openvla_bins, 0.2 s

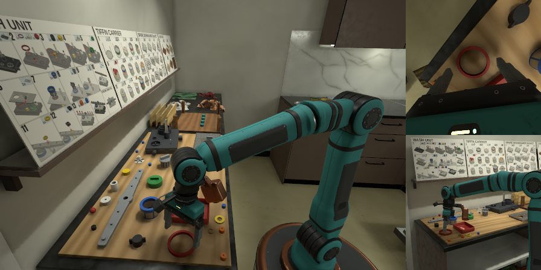R -63 293 613, -10 95 31, -81 -26 53, 102. Camera 579, 2 -91 -42

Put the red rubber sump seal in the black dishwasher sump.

128 129 128 128 129 128 236
